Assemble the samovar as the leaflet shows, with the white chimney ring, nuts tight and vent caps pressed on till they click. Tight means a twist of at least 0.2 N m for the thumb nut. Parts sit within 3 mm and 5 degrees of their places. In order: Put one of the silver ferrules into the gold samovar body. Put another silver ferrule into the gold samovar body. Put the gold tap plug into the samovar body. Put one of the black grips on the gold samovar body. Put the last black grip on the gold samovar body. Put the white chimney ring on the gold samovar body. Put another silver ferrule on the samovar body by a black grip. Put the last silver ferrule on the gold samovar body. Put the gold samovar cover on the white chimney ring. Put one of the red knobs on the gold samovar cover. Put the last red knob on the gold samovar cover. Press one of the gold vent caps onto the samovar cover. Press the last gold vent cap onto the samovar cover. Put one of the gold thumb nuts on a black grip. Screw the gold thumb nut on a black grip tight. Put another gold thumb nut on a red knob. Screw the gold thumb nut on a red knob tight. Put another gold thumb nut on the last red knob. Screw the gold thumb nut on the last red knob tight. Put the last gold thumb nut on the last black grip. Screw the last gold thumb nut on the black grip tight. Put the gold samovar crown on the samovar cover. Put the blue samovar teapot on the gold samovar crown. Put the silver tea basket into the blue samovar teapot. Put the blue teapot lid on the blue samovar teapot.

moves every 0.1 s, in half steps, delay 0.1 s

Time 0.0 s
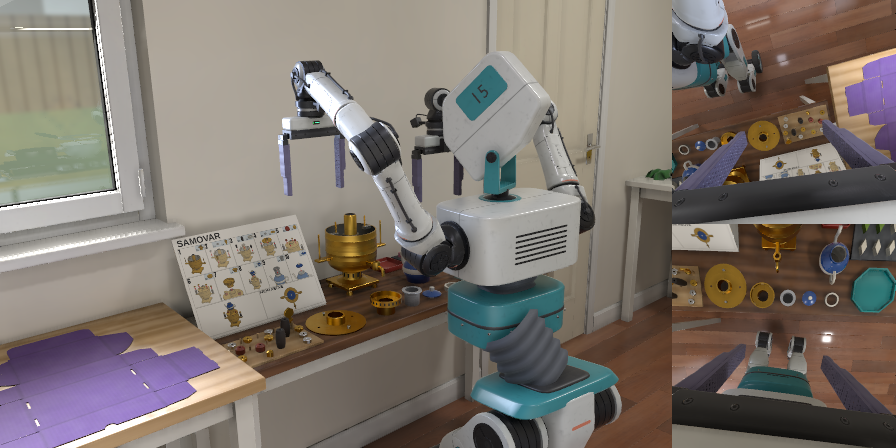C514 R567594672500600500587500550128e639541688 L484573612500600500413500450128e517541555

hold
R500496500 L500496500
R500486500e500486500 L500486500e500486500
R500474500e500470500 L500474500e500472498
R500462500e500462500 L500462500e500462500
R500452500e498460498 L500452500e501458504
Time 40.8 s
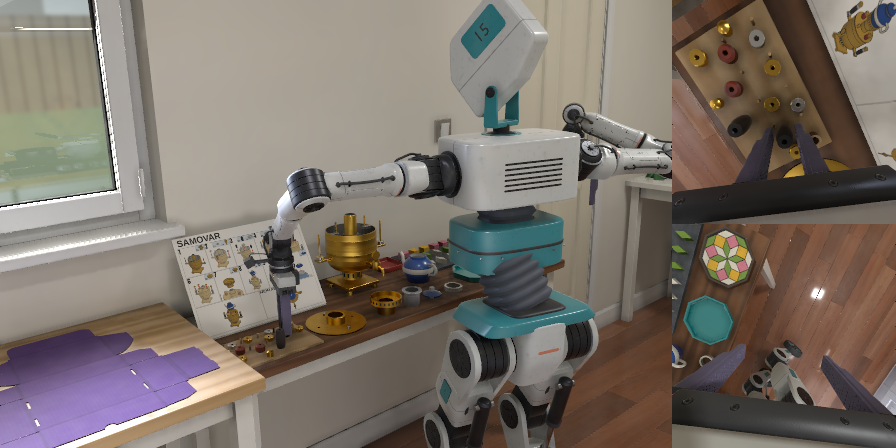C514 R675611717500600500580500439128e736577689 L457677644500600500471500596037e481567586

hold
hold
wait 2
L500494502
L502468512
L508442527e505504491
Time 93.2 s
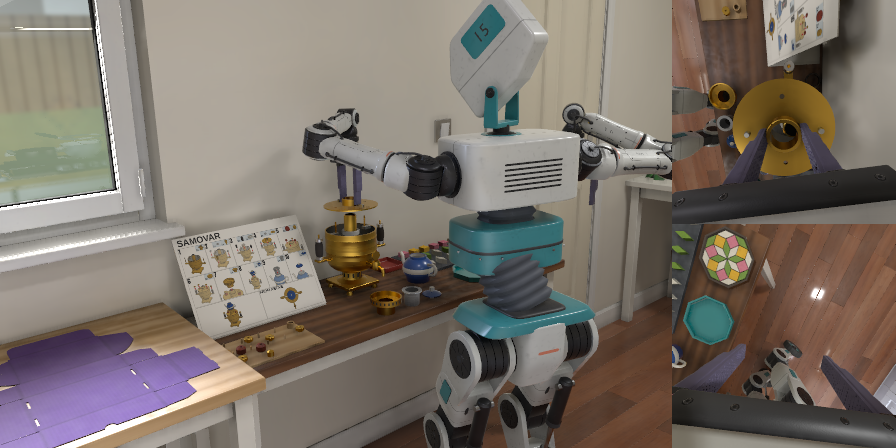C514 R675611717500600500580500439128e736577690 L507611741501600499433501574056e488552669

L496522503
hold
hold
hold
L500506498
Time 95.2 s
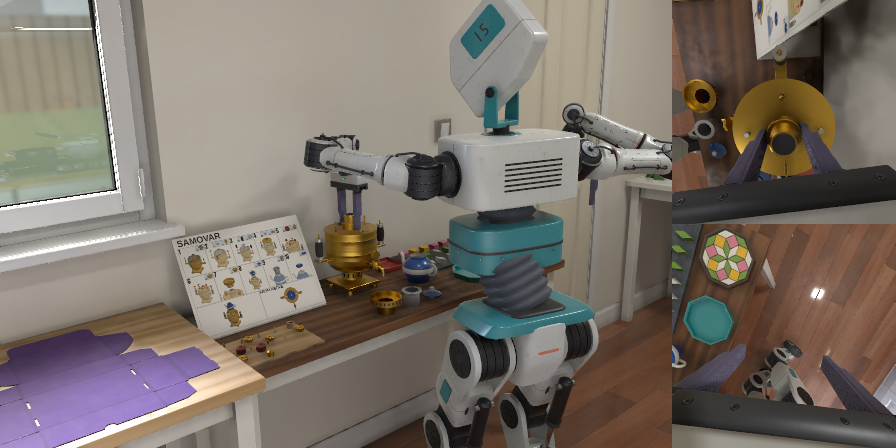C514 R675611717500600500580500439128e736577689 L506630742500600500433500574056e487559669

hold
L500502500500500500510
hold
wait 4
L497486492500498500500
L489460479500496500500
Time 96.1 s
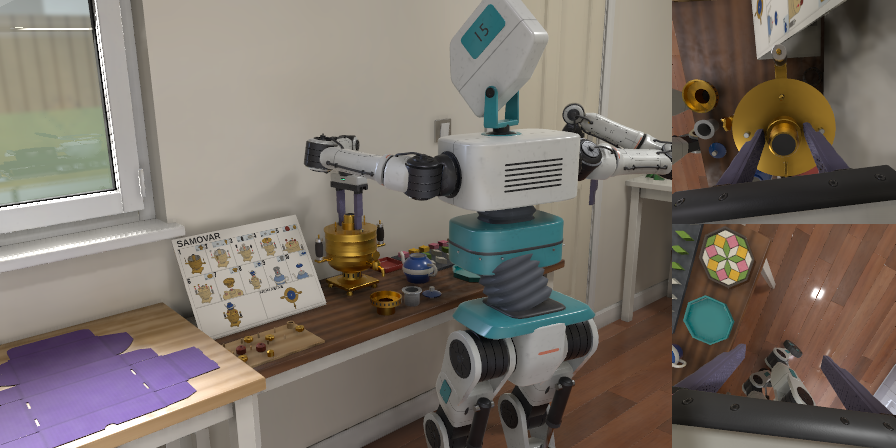C514 R675611717500600500580500439128e736577689 L506631742500600500433500574066e487559669

L474448460500496500500
L460458435500496500500
L449468419500496500500
L446476413500496498500e465492414
L448484413498496498500e471498413
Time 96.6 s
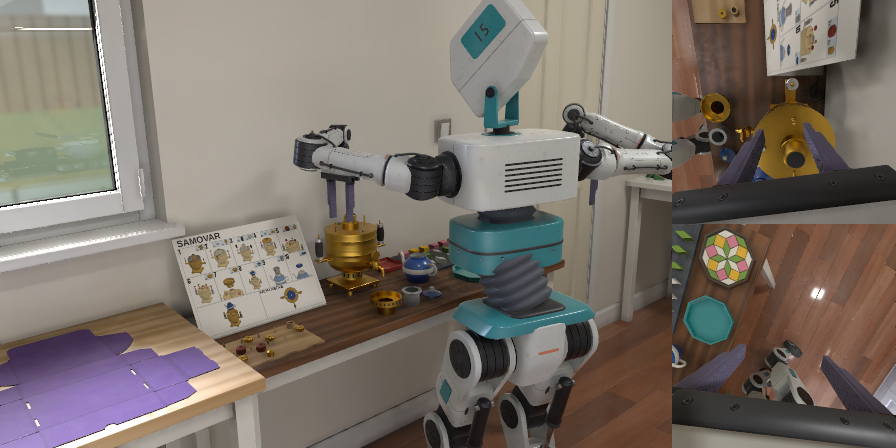C514 R675611717500600500580500439128e736577689 L496619726500600501430499572066e477556650

L446490413498494500500
L444498411498494500500
L446504411498494500500
L446510411498496500500
L446518413498496500500
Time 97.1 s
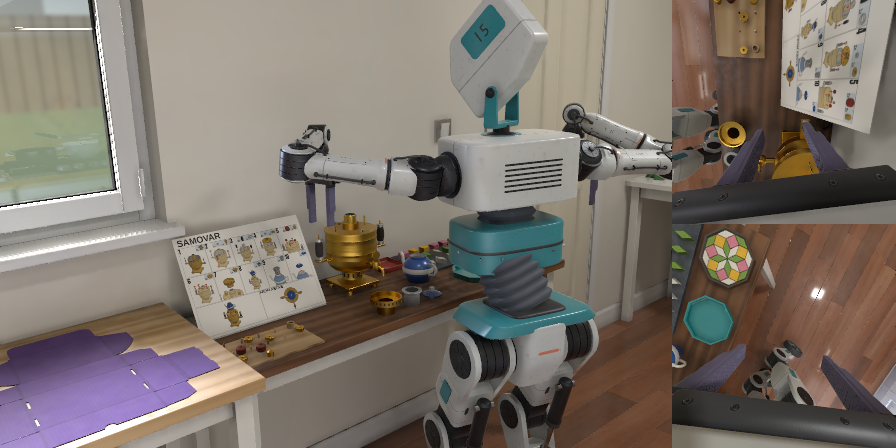C514 R675611717500600500580500439128e736577690 L481618701500600501426499568066e472561624

L447524415498496500500
L449528415498496500500
L449532417498494500500
L449534417
L451538418500496500500
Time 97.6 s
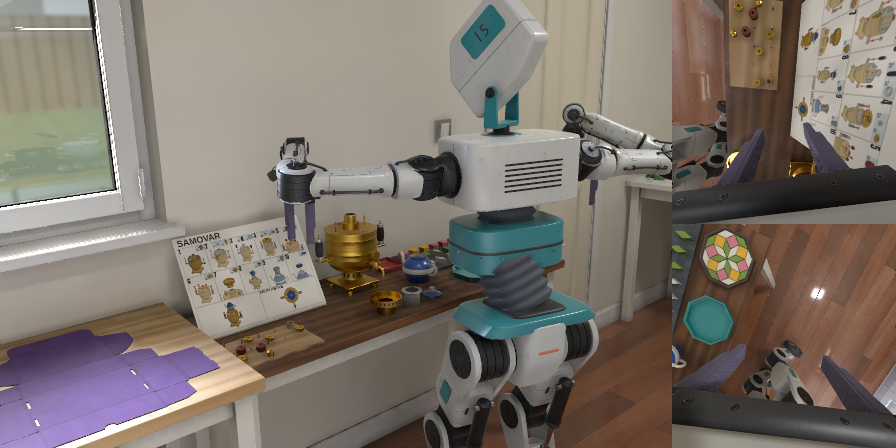C514 R675611717500600500580501439128e736577690 L466626677500600500424500564066e475569601

L451540420500496500500
L449542419498496500500
L449542419498494500500e528522447
L450542421500494500500e529524451
L451542420500496500500
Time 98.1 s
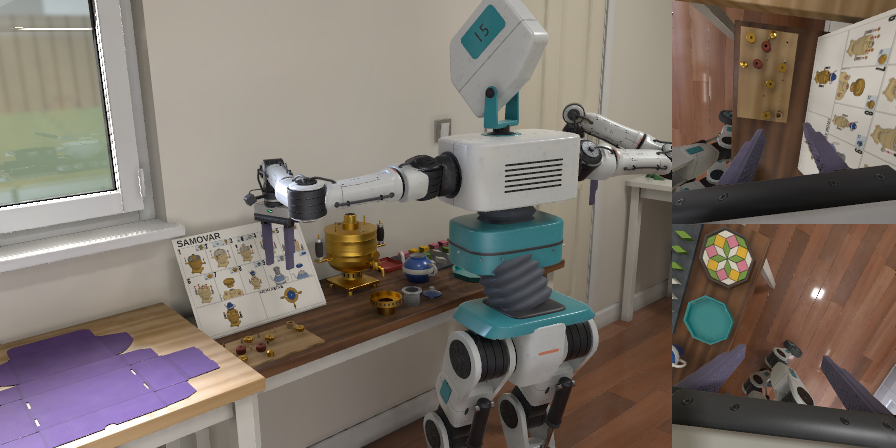C514 R675611717500600500580501439128e736577689 L452637655500600500421500561066e483576584

L451544418498496502500
L451542418498496502500
L451542420500496500500
L452546422500496500500e517508479
L452550426500496502500e512510486
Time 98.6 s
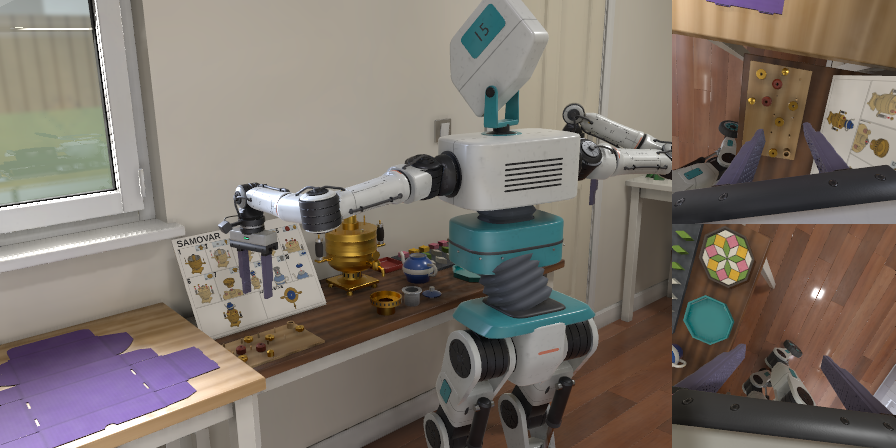C514 R675611717500600500580500439128e736577689 L440648634501600500419500559066e488577577

L457556432500494502500e509510491
L468556448e504508497
L482550474498496502500
L493536493
L500516498
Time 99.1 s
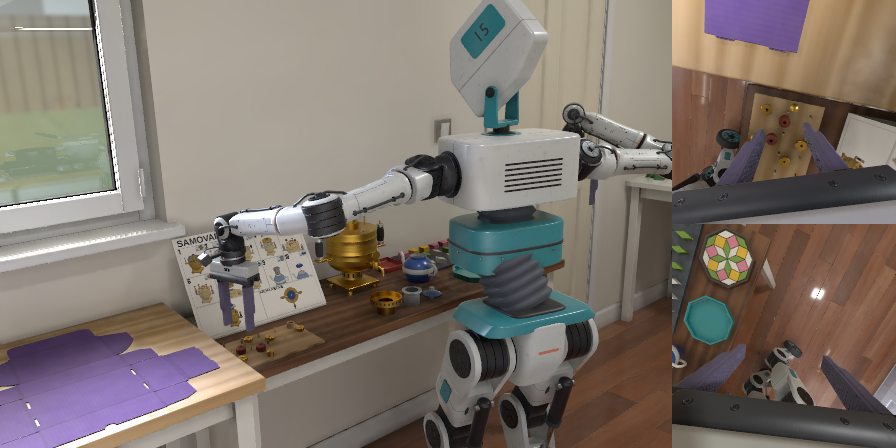C514 R675611717500600500580501439128e736577689 L430664619500600500416500555066e489579576

hold
hold
hold
L500522502500500500471
L501544504
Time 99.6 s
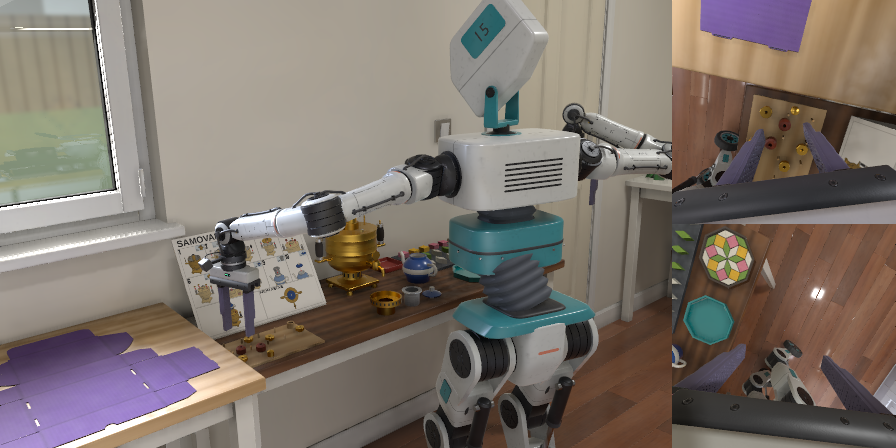C514 R675611717500600500580500439128e736577689 L430665619500600500416500555066e489579576

L501548504
L500544502
L500540500
L500534500e495508509
L500518500
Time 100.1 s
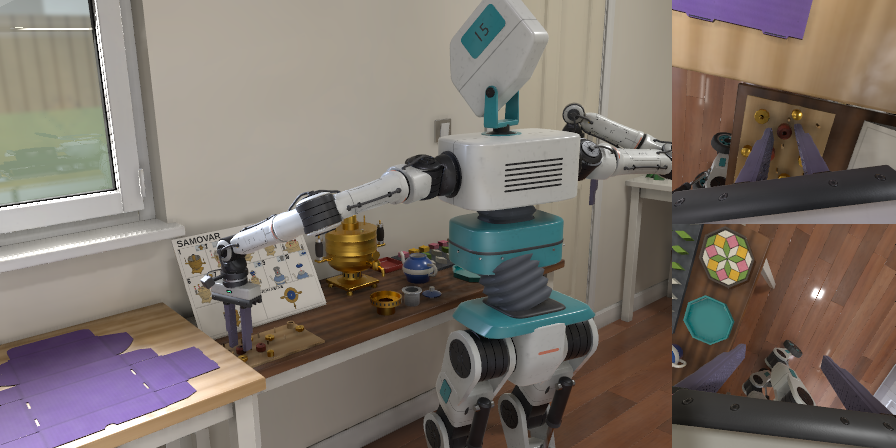C514 R675611717500600500580500439128e736577689 L431678619500600500416500555037e486580580

L500506500
hold
hold
L500498500500500500464
hold
L500500500
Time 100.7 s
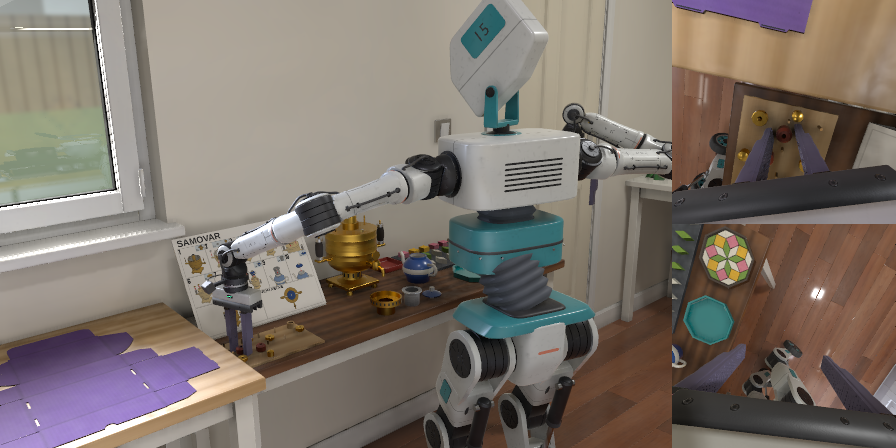C514 R675611717500600500580500439128e736577689 L431679619500600500416500555037e486580580

hold
L500496502
L506472513
L516446526
L527438546
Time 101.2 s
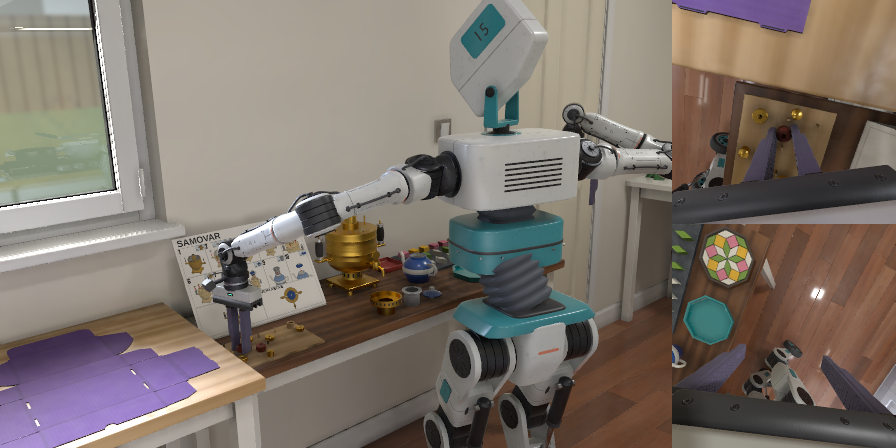C514 R674611717500600500580500439128e736577689 L432675621500600500416500555025e487579578

L538440567
L544446578
L545452582e487498518
L545456584
L547456584
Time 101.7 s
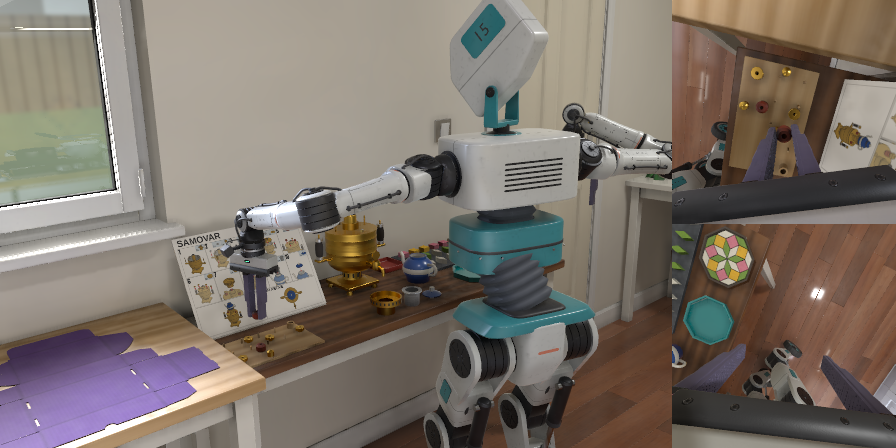C514 R675611717500600500580500439128e736577689 L441661638499600499416500555025e486578580

L547456584
L547456584
L547456582
L547456582
L545456584
